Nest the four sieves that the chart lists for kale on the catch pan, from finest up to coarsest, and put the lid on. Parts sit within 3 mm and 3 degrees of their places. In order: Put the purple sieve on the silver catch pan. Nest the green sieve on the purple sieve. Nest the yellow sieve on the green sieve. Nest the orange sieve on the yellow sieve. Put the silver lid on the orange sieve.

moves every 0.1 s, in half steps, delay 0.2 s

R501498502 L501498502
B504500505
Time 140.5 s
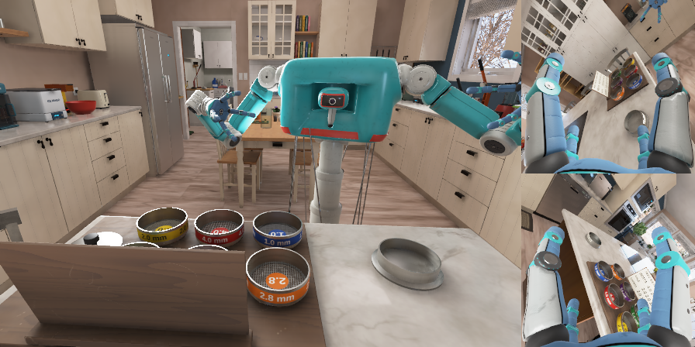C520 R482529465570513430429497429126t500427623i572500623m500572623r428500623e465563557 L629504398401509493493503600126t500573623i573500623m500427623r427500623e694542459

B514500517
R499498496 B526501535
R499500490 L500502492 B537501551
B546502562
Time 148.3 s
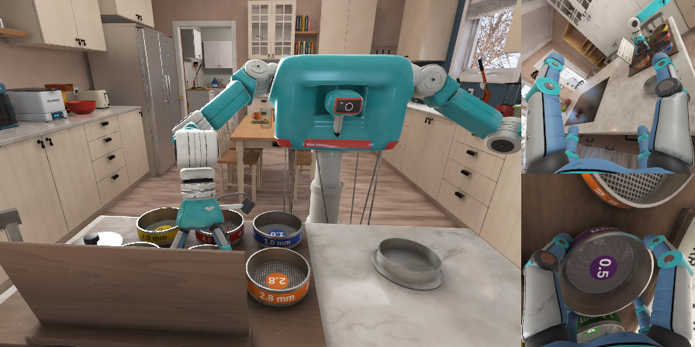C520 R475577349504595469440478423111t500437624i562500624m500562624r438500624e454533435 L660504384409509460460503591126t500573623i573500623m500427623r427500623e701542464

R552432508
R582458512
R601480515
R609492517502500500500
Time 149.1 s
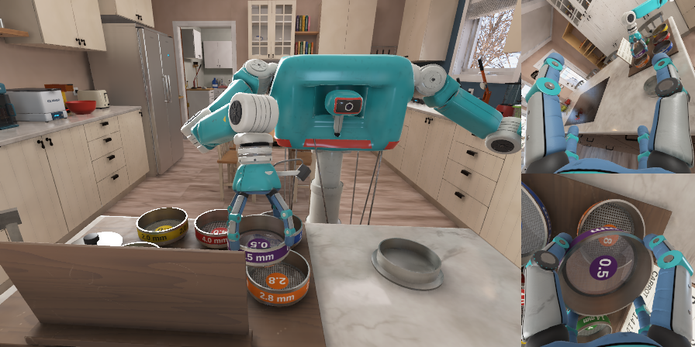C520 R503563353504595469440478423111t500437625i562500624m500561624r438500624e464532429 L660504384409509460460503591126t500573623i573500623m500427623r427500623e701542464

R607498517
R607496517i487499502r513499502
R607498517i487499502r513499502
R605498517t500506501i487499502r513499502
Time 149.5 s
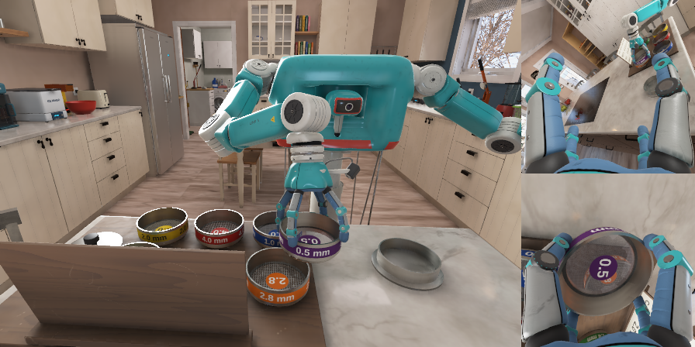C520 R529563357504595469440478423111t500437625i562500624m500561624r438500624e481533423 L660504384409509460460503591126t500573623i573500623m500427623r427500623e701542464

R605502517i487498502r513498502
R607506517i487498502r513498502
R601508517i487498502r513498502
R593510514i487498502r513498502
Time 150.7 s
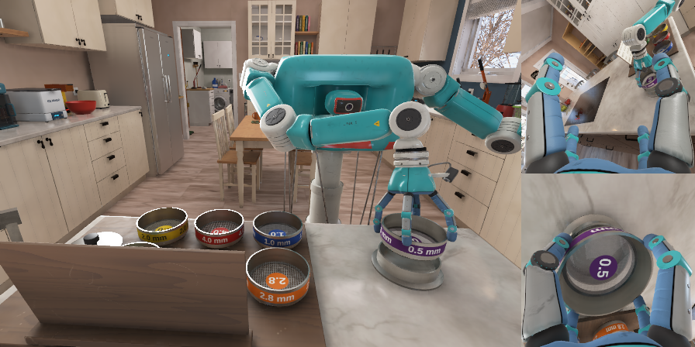C520 R575568363505595469440478423111t500437624i562500624m500561624r438500624e515528421 L660504384409509460460503591126t500573623i573500623m500427623r427500623e701542464

R502518496502500500500i487497502r513497502
R502524496i487497502r513497502
R502522498i487497502r513497502
R500518502i487497502r513497502
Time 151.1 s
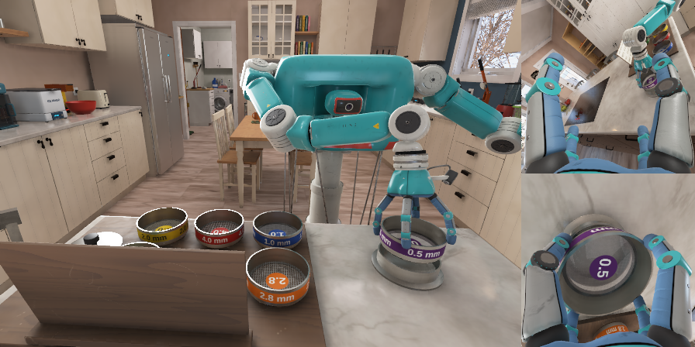C520 R575570363505595470440479423111t500437624i562500624m500561624r438500624e515528422 L660504384409509460460503591126t500573623i573500623m500427623r427500623e701542464

R500514502i487497502r513497502
R500508502i487497502r514497502
Ri487497502r514497502
Ri487497502r513497502
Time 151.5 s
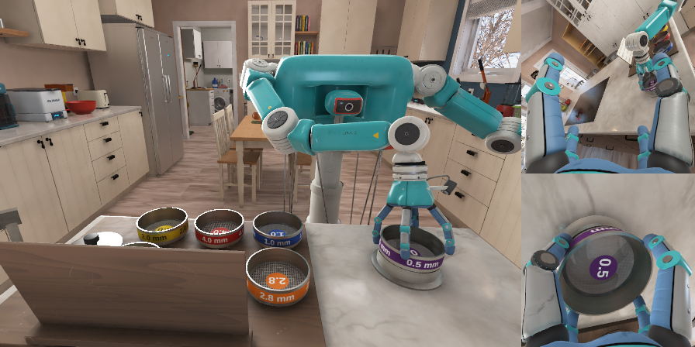C520 R576575362505595470440479423111t500437624i562500624m500561624r438500624e516530423 L660504384409509460460503591126t500573623i573500623m500427623r427500623e701542464

Ri487497502r513497502
Ri487497502r513497502
Rt500503501i494498501m500494501r507498501
Rt500499500i500500501m500500501r501500500
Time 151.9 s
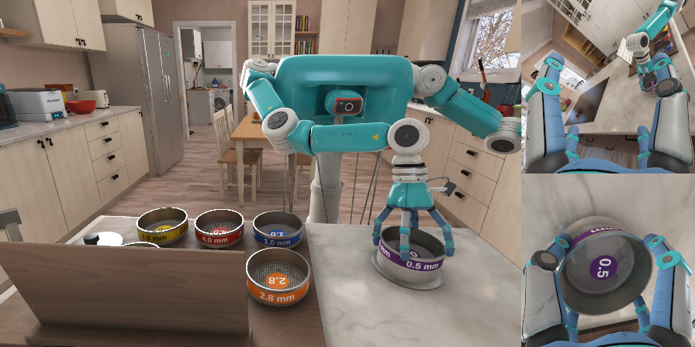C520 R576575362505595470440479423111t500437624i562500624m500561624r438500624e516530423 L660504384409509460460503591126t500573623i573500623m500427623r427500623e701542464

Rt500498500i502500500m500502500r498500500
Rt500497500i502500500m500502500r497500500
Rt500496500i503500500m500503500r496500500
Rt500493499i506500500m500507500r494500500
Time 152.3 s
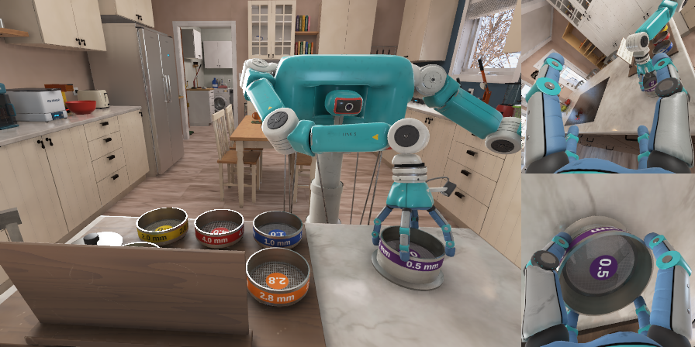C520 R576575363505595470440479423115t500435624i564500624m500563624r437500624e516530423 L660504384409509460460503591126t500573623i573500623m500427623r427500623e701542464

R500496502i506500499m500507499r494500499
Ri505500499m500505499
R500492500r498500499
R500486500m500502500r498500500
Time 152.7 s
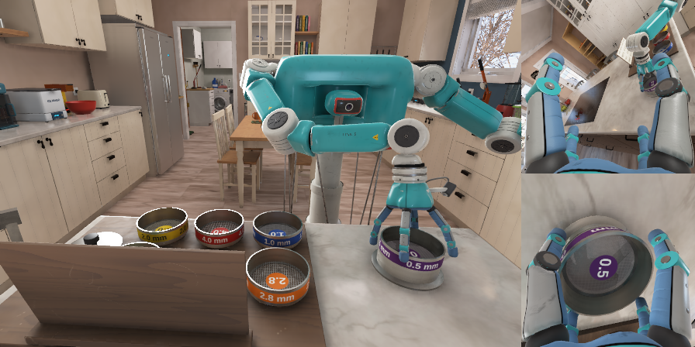C520 R576575363505595470440479423126t500428624i570500624m500570624r430500624e516530423 L660504384409509460460503591126t500573623i573500623m500427623r427500623e701542464

R500472502
R500458502i501500500m500501500r499500500
R494444502
R482436501
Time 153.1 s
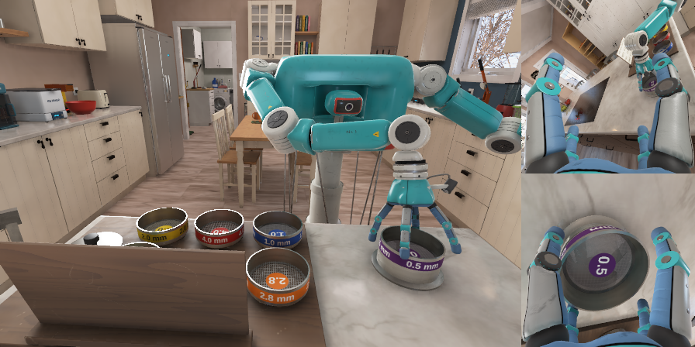C520 R575572362505595470440479423126t500427623i572500623m500573623r427500623e516529422 L660504384409509460460503591126t500573623i573500623m500427623r427500623e701542464

R456446498
R422468494
R398488491502502500500e416516496
R392496491502504500500e414516500
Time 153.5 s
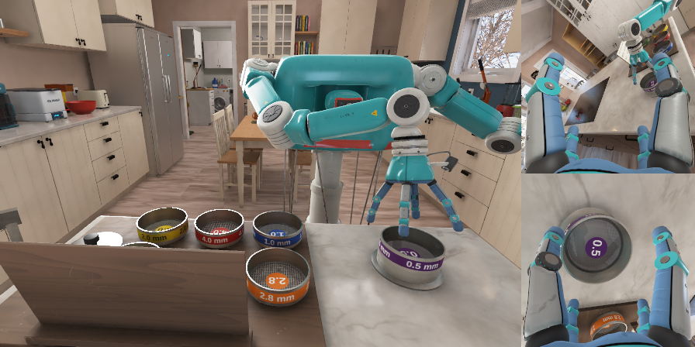C520 R571561362505595470440479423126t500427623i573500623m500573623r427500623e512526420 L660504384409509460460503591126t500573623i573500623m500427623r427500623e701542464

R392498493500504500500e416516506
R394498493500504502500
R394498493500506502500
R394500491500506500500
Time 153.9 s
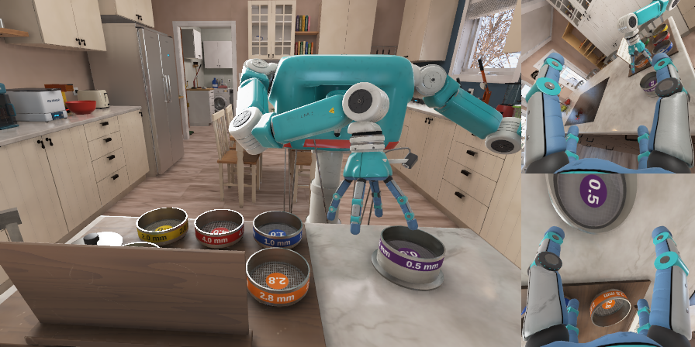C520 R545560360504595470438479425126t500427623i573500623m500573623r427500623e489530421 L660504384409509460460503591126t500573623i573500623m500427623r427500623e701542464

R392500491500506500500
R394500493498504500500
R394500493498504500500
R394500491500506500500
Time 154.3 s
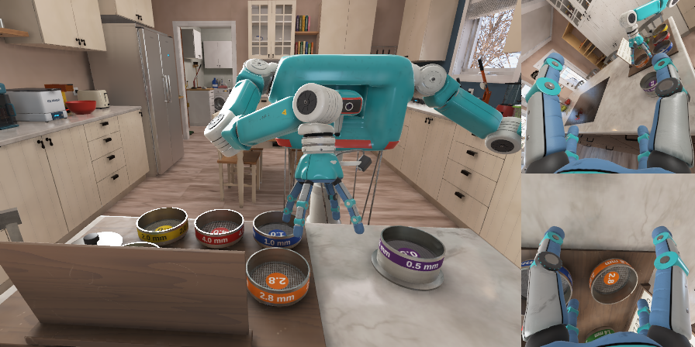C520 R525560358502595470435479427126t500427623i573500623m500573623r427500623e477532424 L660504384409509460460503591126t500573623i573500623m500427623r427500623e701542464

R394500491500506500500e439490523
R394500491500506500500
R392500493
R394500493498504500500
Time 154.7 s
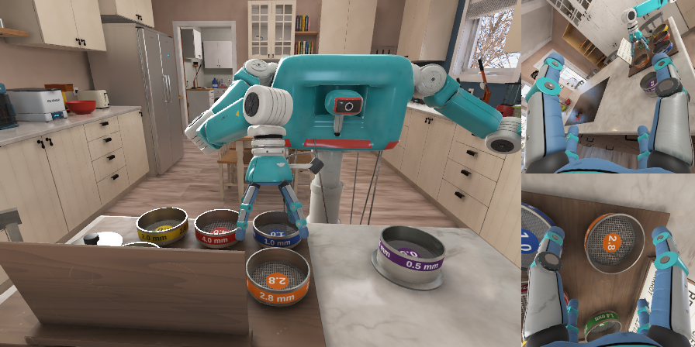C520 R502561356501595469432478430126t500427623i573500623m500573623r427500623e463532429 L660505384409509460460503591126t500573623i573500623m500427623r427500623e701542464

R394500493498506502500
R394500491500506502500
R394500491500504500500
R394504493498504500500
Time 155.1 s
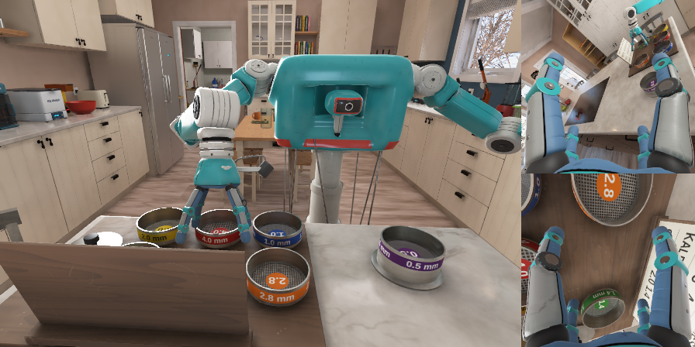C520 R479562354500595469430478432126t500427623i573500623m500573623r427500623e453530435 L660504384409509460460503591126t500573623i573500623m500427623r427500623e701542464

R398506493498504500500
R404510494
R418510494500502500500
R436512495
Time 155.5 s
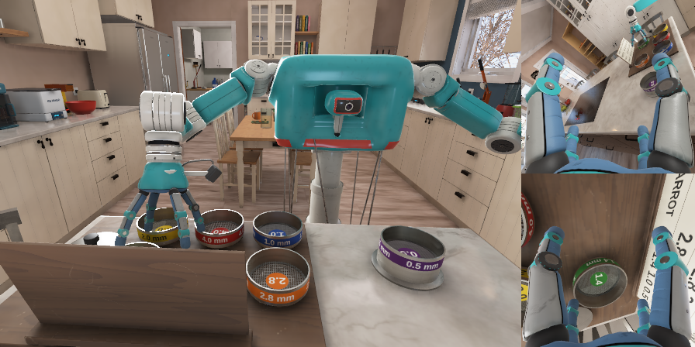C520 R456563352499595469428478434126t500427623i573500623m500573623r427500623e447527438 L659504384409509460460503591126t500573623i573500623m500427623r427500623e701542464

R460508498
R484504501
R498498502
hold
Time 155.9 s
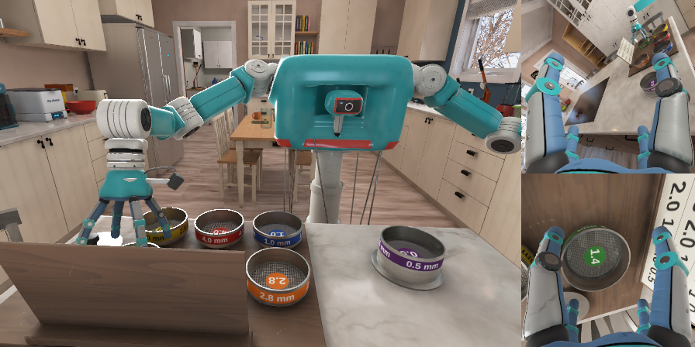C520 R441566351499595469427479435126t500427623i573500623m500573623r427500623e446525438 L660504384409509460460503591126t500573623i573500623m500427623r427500623e701542464

hold
R500508504498502502500
R500522506498504502500
R500538504498504500500
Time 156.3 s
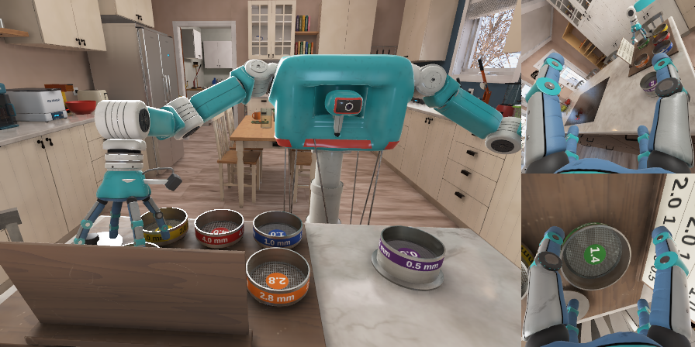C520 R441567351498595469427477435126t500427623i573500623m500573623r427500623e445525439 L660504384409509460460503591126t500573623i573500623m500427623r427500623e701542464

R500548502
R500546502
R502532500
R500516502
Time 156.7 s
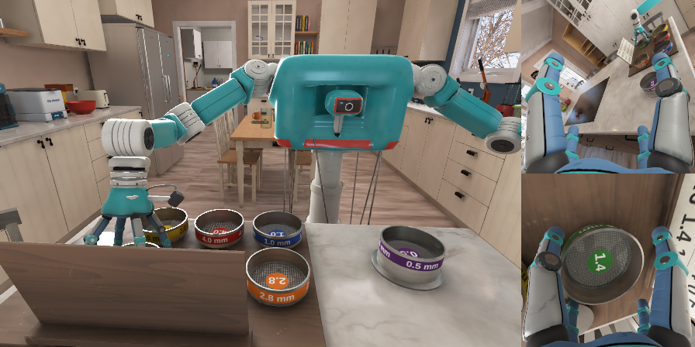C520 R441576351498595468426477437126t500427623i573500623m500573623r427500623e446529440 L660504384409509460460503591126t500573623i573500623m500427623r427500623e701542464

hold
hold
hold
Rt500508500i491500500m500491500r508500500
Rt500512500i488500500m500488500r512500500
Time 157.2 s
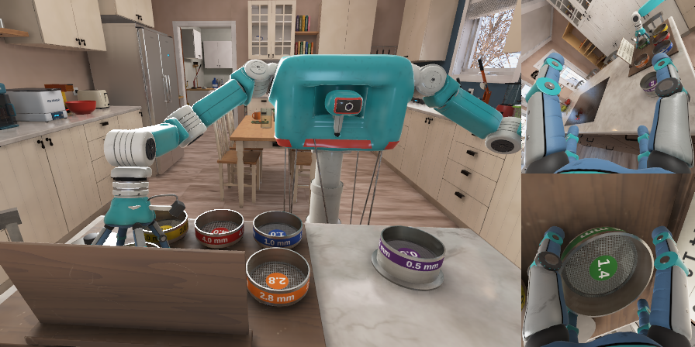C520 R441579351498595468426477437126t500428623i573500623m500573623r428500623e447531440 L660504384409509460460503591126t500573623i573500623m500427623r427500623e701542464

Rm500489499r511500499
Rt500508499i492500499m500492499r509500499
Rt500498500i499500500m500499500r501500500
Rt500501502i493500502m500494502r507500502
Rt500506503i487500503m500487503r513500503
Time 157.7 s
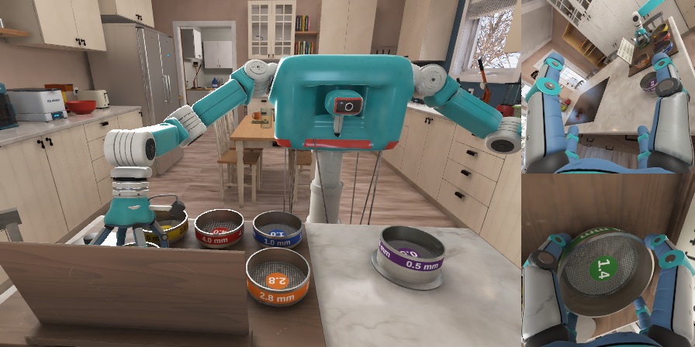C520 R441579351498595468426477437112t500437623i563500623m500562623r437500622e447531440 L660504384409509460460503591126t500573623i573500623m500427623r427500623e701542464

Rt500508502i485500502m500486502r515500502
R500486500i486500502m500487502r515500502
R500468502
R506444502
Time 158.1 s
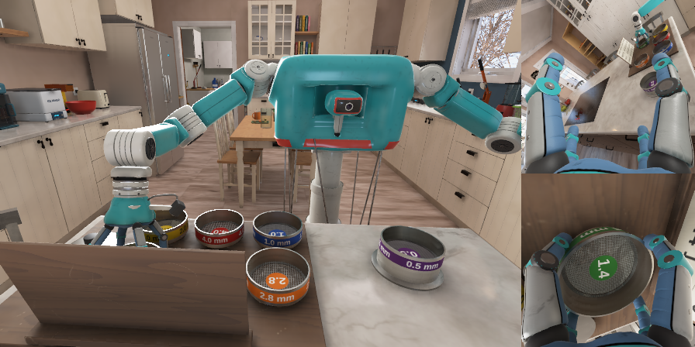C520 R441579351498595468426477437111t500437624i562500624m500561624r438500623e447531440 L660504384409509460460503591126t500573623i573500623m500427623r427500623e701542464

R518424503e486470497
R542426504
R574448507
R598470510
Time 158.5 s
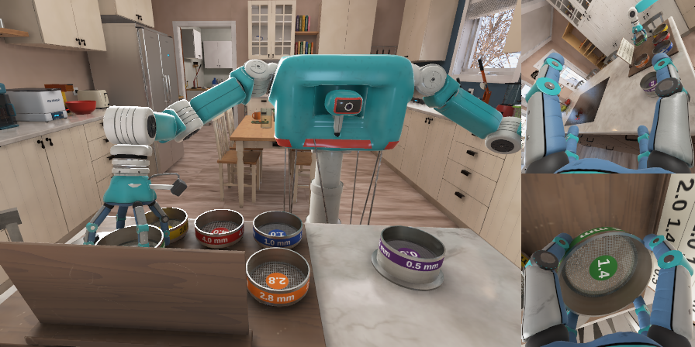C520 R444566351498595468426477437110t500437624i562500624m500561624r438500623e445527440 L659504384409509460460503591126t500573623i573500623m500427623r427500623e701542464

R606484511
R608492511502500500500
R606494511
R608494509
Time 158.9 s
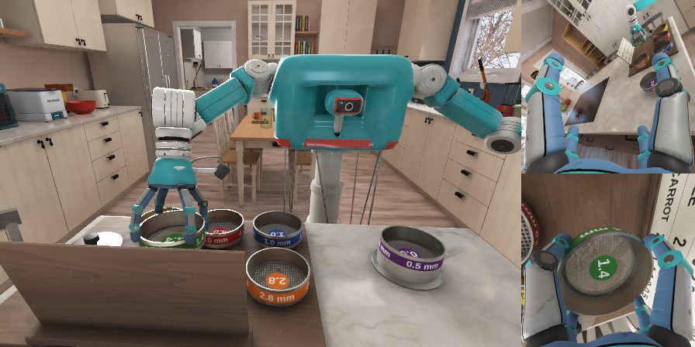C520 R468561353498595468426477437110t500437624i562500624m500561624r438500623e449529437 L660504384409509460460503591126t500573623i573500623m500427623r427500623e701542464

R608494511
R610494511
R608494511
R608494511
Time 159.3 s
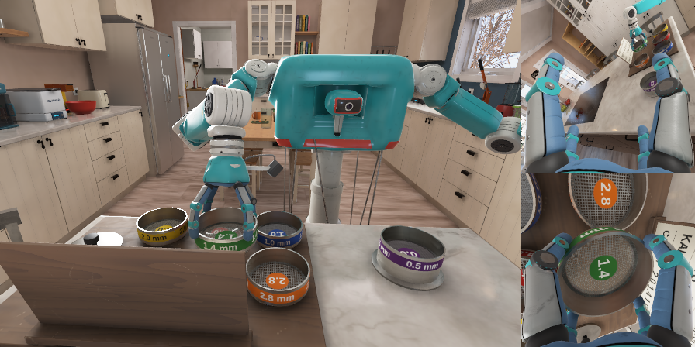C520 R488561355497595468426477437110t500437624i562500624m500561624r438500623e456531433 L660504384409509460460503591126t500573623i573500623m500427623r427500623e701542464

R608494511e555500470
R608492509
R608494511
R608496511
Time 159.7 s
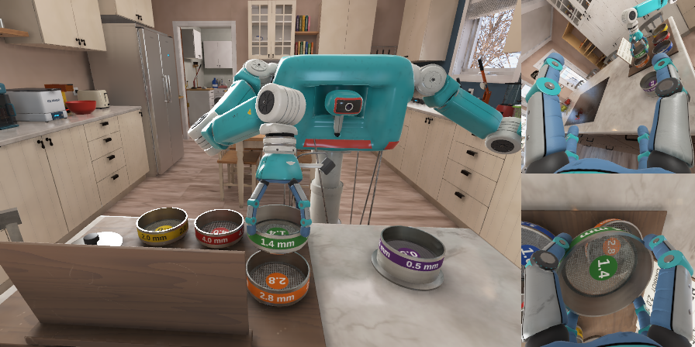C520 R514560357498595468426477437110t500437624i562500624m500561624r438500623e471533426 L660505384409509460460503591126t500573623i573500623m500427623r427500623e701542464

R606496511
R606494511
R608496511
R610498511
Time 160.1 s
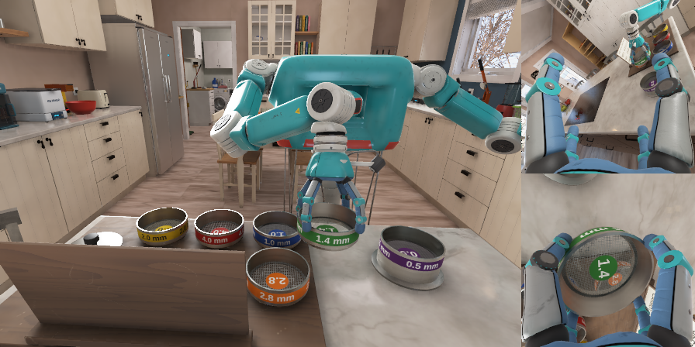C520 R538559359498595468426477437110t500437624i562500624m500561624r438500623e487532421 L660504384409509459460503591126t500573623i573500623m500427623r427500623e701542464

R608500511
R602498511e580474496
R594498510
R578500508
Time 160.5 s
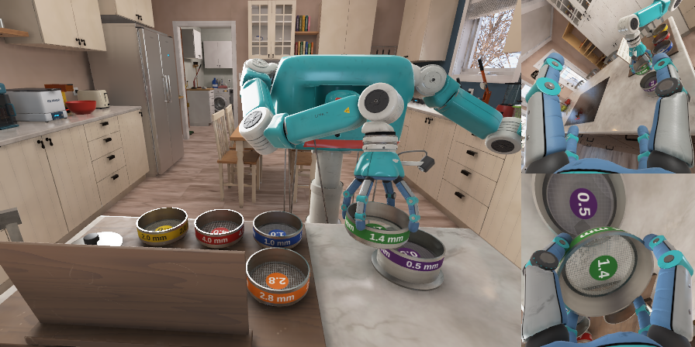C520 R561560361498595468426477437110t500437624i562500624m500561624r438500623e506528419 L660504384409509459460503591126t500573623i573500623m500427623r427500623e701542464

R562500507
R540498506
R516496505
R502496502
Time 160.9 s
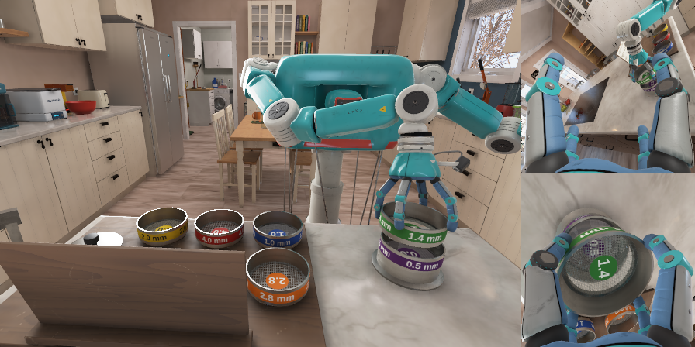C520 R574560362498595468426477437110t500437624i562500624m500561624r438500623e517524420 L660505384409509460460503591126t500573623i573500623m500427623r427500623e701542464

hold
hold
hold
R502510502502500500500
R502522504
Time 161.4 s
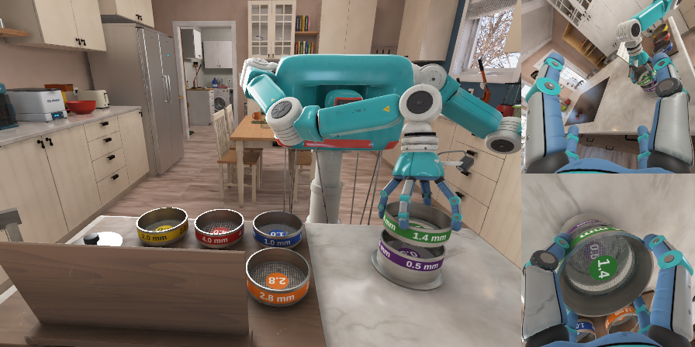C520 R575560362498595468426477437110t500437624i562500624m500561624r438500623e519524421 L660504384409509460460503591126t500573623i573500623m500427623r427500623e701542464

R502524504502500500500
R500520502
R500516502
R500512502
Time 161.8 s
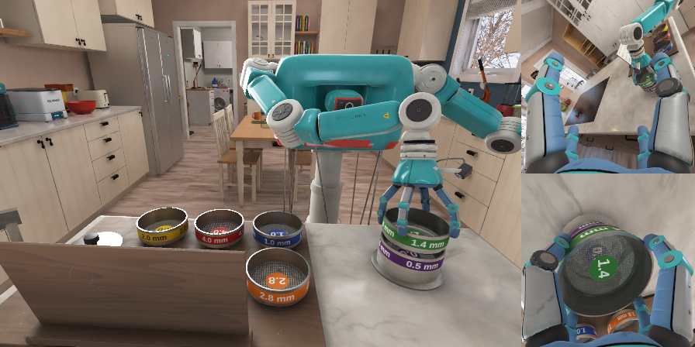C520 R576564363498595469426478437110t500437624i562500624m500561624r438500623e519525421 L660504384409509460460503591126t500573623i573500623m500427623r427500623e701542464

hold
hold
hold
Rt500504501i489499502m500491502r511499502
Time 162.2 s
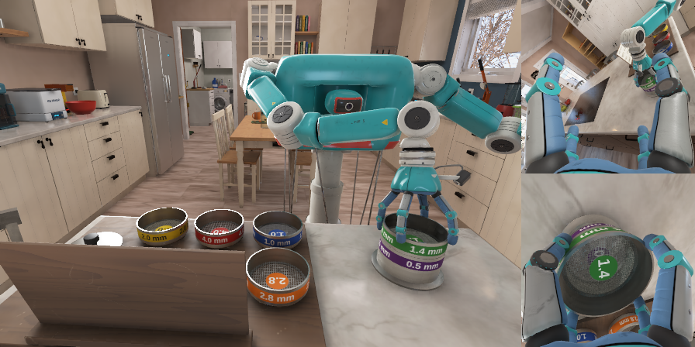C520 R576567363498595469426478437110t500437624i562500624m500561624r438500623e519526422 L660504385409509460460503591126t500573623i573500623m500427623r427500623e701542464

Rt500501501i496500501m500497501r504500501
Rt500499500i501500500m500501500r499500500
Rt500498500i502500500m500502500r498500500
Rt500497500i503500500m500503500r497500500
Rt500496500i504500500m500504500r496500500
Rt500493499i507500500m500508500r492500500
Ri506500500
Ri504500500m500505499
R500488502
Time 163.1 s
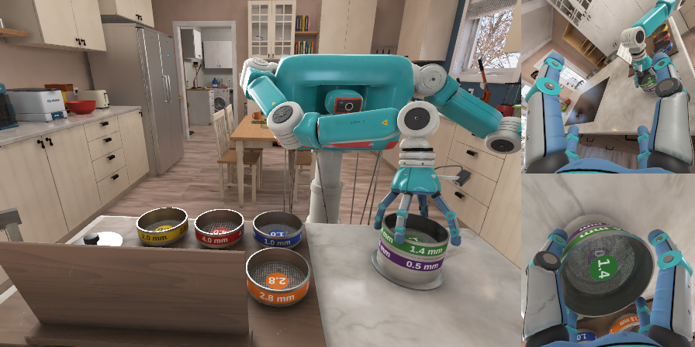C520 R576568363498595469426478437126t500428624i571500623m500571624r429500623e519526422 L660504384409509460460503591126t500573623i573500623m500427623r427500623e701542464

R500480502
R500466500
R500454502
R490442504
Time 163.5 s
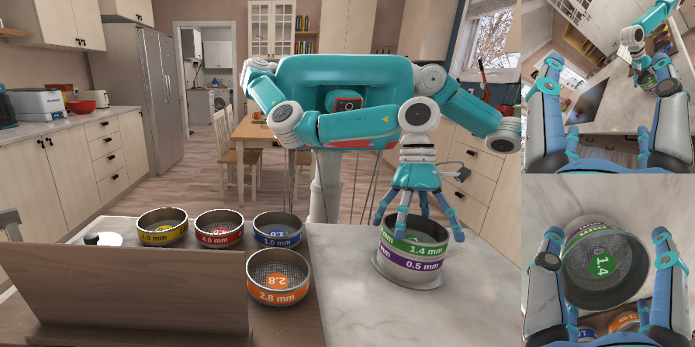C520 R576565363498595469426478437126t500427623i572500624m500572623r428500623e519526422 L660504384409509460460503591126t500573623i573500623m500427623r427500623e701542464

R474438507
R441454513e441504485
R411476520
R395492521
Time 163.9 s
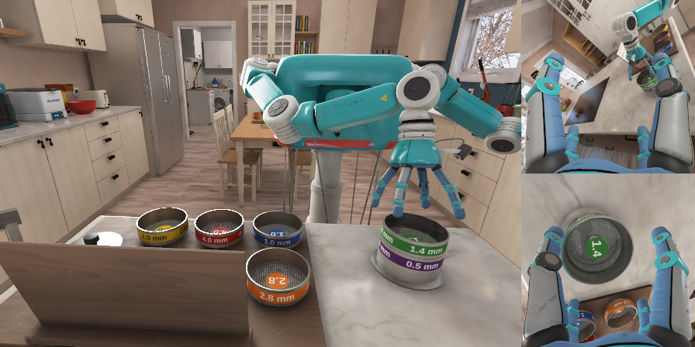C520 R569553364498595469426478437126t500427623i572500624m500572623r428500623e513523419 L660505384409509460460503591126t500573623i573500623m500427623r427500623e701542464

R395496521e394520503
R397500521e384494501
R395502521e378478506
R393504523502498500500e379472515
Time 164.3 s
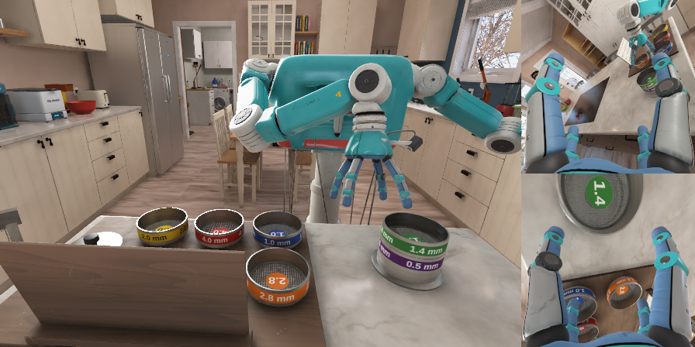C520 R549552368498595469426478437126t500427623i572500624m500572623r428500623e496528419 L660504384409509460460503591126t500573623i573500623m500427623r427500623e701542464

R395504523e391482527
R397508521e404500538
R397508521
R395508521
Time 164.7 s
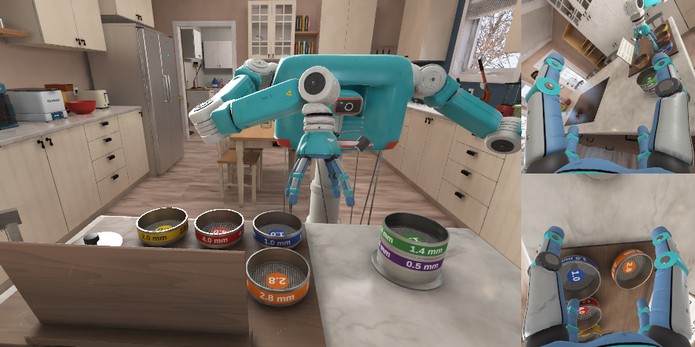C520 R523554373498595469427478436126t500427623i572500624m500572623r428500623e465524425 L660504384409509460460503591126t500573623i573500623m500427623r427500623e701542464

R397508521
R397510521
R395510521
R395508521
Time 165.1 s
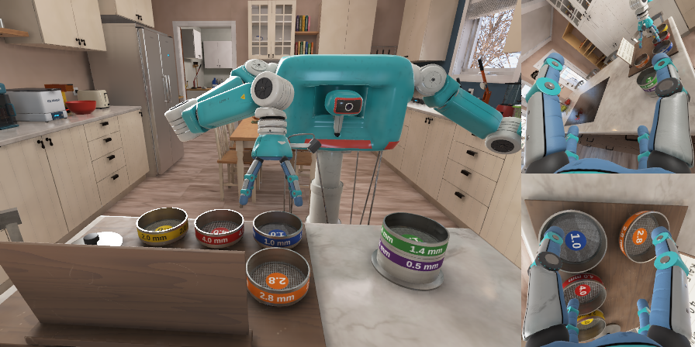C520 R503556377498595470427478436126t500427623i572500624m500572623r428500623e451525433 L660504384409509460460503591126t500573623i573500623m500427623r427500623e701542464

R395510521
R395510521
R397510521
R397510521
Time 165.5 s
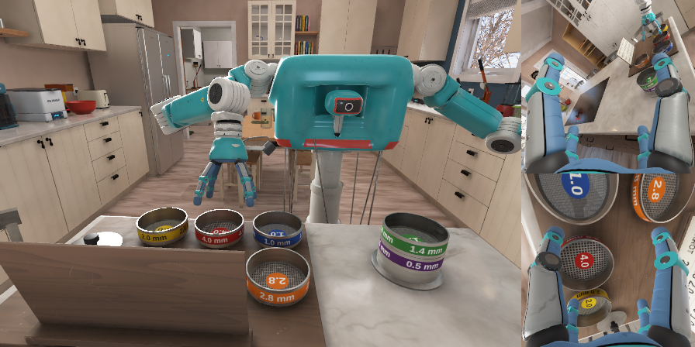C520 R477559382498595470427478436126t500427623i572500624m500572623r428500623e433523452 L660504384409509460460503591126t500573623i573500623m500427623r427500623e701542464

R395512521
R401514520500498500500
R411516518
R429516515
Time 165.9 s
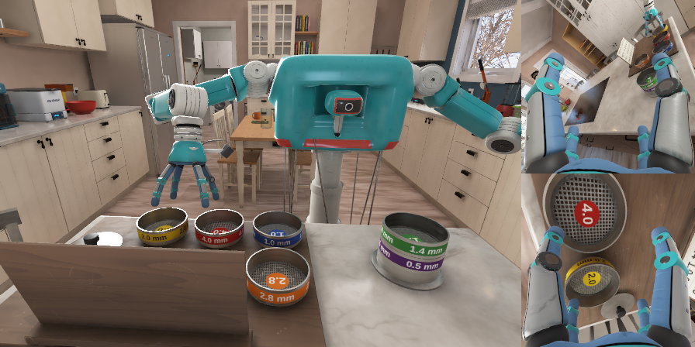C520 R458562386498595470427479435126t500427623i572500624m500572623r428500623e426520464 L660504384409509460460503591126t500573623i573500623m500427623r427500623e701542464

R445516512
R468508509
hold
R500498500
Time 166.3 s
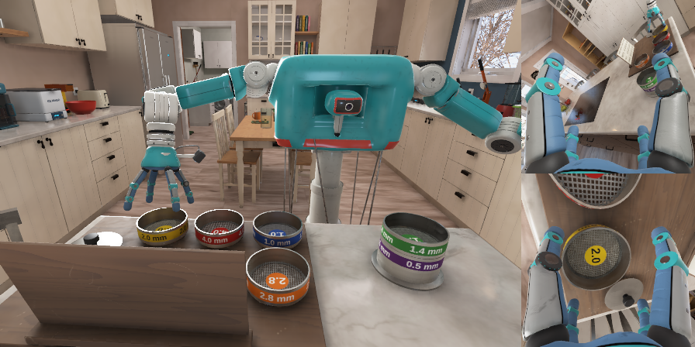C520 R443566389499596471427479435126t500427623i572500624m500572623r428500623e422517473 L659504385409509460460503591126t500573623i573500623m500427623r427500623e701542464

hold
hold
hold
R502508502500502500500
R504520504
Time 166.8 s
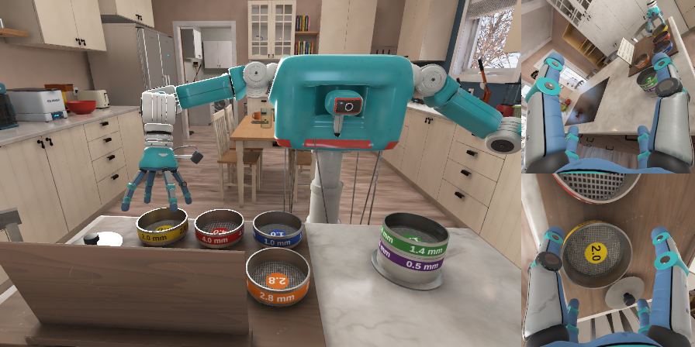C520 R443566389499596471427479435126t500427623i572500624m500572623r428500623e422517473 L660504384409509460460503591126t500573623i573500623m500427623r427500623e701542464

R504538504
R502550502
R500548500
R498532500
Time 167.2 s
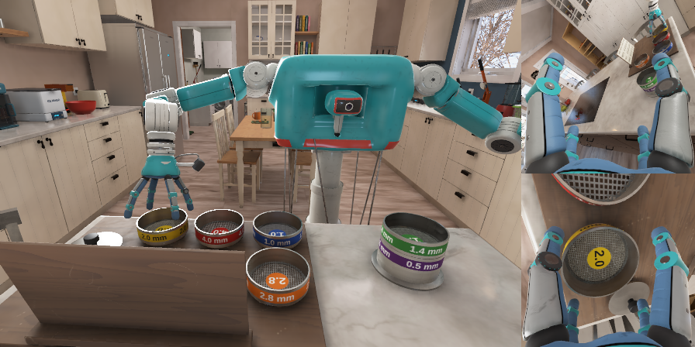C520 R444574389498596471427479435126t500427623i572500624m500572623r428500623e423521474 L660504385409509460460503591126t500573623i573500623m500427623r427500623e701542464

R500516502
hold
hold
hold
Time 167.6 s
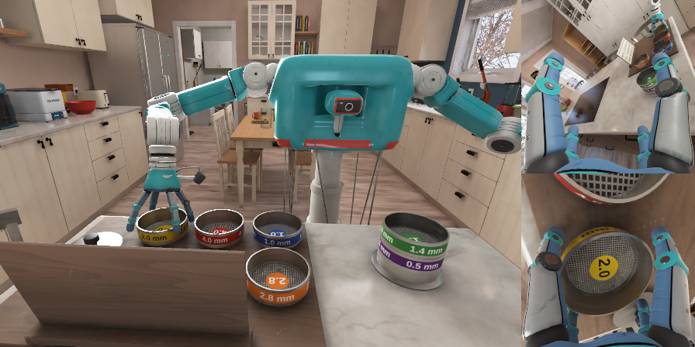C520 R443579389498596471427479435126t500427623i572500624m500572623r428500623e424523474 L660504384409509460460503591126t500573623i573500623m500427623r427500623e701542464

Rt500509500i492500500m500491500r508500500
Rt500512500i488500500m500488500r512500500
Rt500511499i490500499m500489499
Rt500508499i492500499m500496499r508500499
Rt500500501i499500501m500497501r501500501
Rt500501502i493500502m500491502r507500502
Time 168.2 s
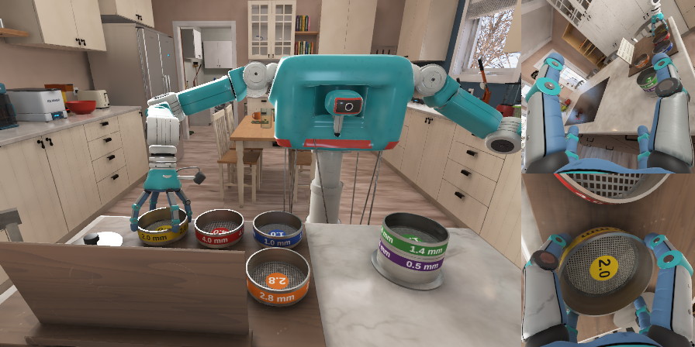C520 R444579389498596471427479435112t500437623i563500624m500562623r437500624e424523474 L660504384409509460460503591126t500573623i573500623m500427623r427500623e701542464

Rt500505503i487500503m500484503r514500503
Rt500507502i486500502
R500486500
R500466502
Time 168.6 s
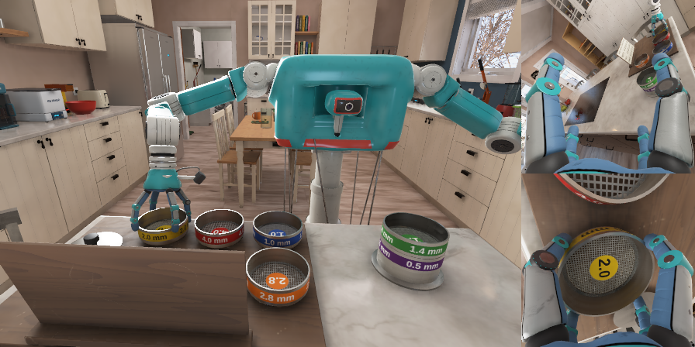C520 R444579389498596471427479435110t500437625i562500624m500561624r439500624e424523474 L660504384409509460460503591126t500573623i573500623m500427623r427500623e701542464

R504442500
R510422498
R530418495
R563432489
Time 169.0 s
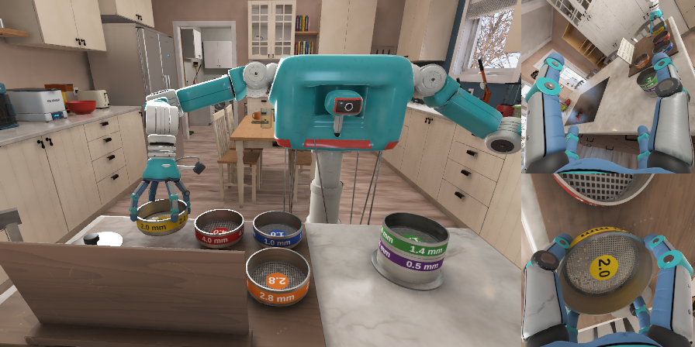C520 R444568389498596471427479435110t500437625i562500624m500561624r439500624e423518473 L660504385409509460460503591126t500573623i573500623m500427623r427500623e701542464

R589454484
R603474481
R607486479
R609488479
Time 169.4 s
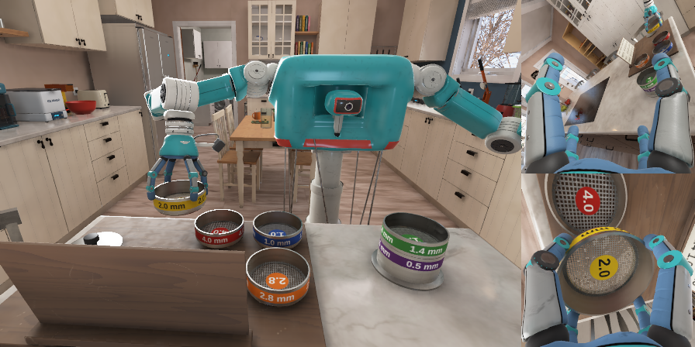C520 R458558386498596470427479436110t500437625i562500624m500561624r439500624e425518466 L660504384409509459460503591126t500573623i573500623m500427623r427500623e701542464

R607488481
R609488481
R607488481i486499502r513499502
R607488479i486499502r513499502
